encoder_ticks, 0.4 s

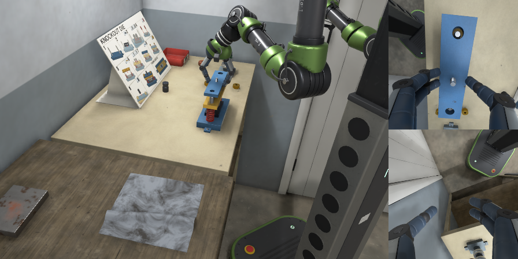R joints 3 -7 116 -32 -86 -128, 446 -300 168, 0 0 -100, -50 87 0, 60, tips 0 -39 145, 12 38 146, -12 38 146. L joints -9 -18 123 -32 -82 -128, 388 231 150, -2 0 -100, 70 71 -1, 44, tips 0 31 145, 12 -31 146, -12 -31 146. Torso joints 827. Base. Camera -510 874 671, 70 -44 -56, -50 -86 4
2086,1972,3371,1680,1074,595,60,0,-39,145,12,38,146,-12,38,146,1948,1849,3446,1688,1120,590,44,0,31,145,12,-31,146,-12,-31,146,827,0,0,2048

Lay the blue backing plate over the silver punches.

2087,1972,3371,1680,1075,596,60,0,-40,145,12,37,146,-12,37,146,1947,1845,3431,1686,1136,601,29,0,6,137,12,-11,141,-12,-11,141,828,0,0,2048
